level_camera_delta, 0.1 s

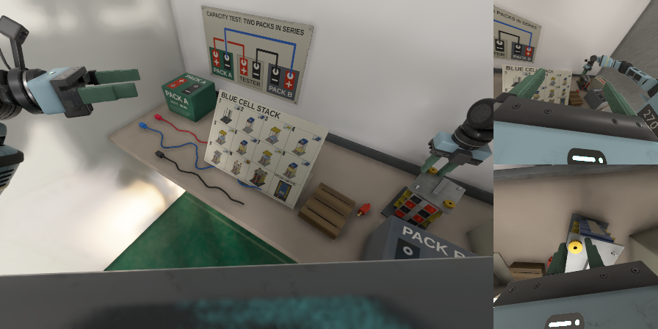R 572 489 401, 0 100 2, 91 1 -41, 34. L -208 181 353, 93 7 35, 36 -23 -90, 110. Base. Camera 635, 0 76 66, 100 0 0

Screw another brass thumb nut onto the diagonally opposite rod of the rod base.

R500499500500498501500 L500500500 B500500500
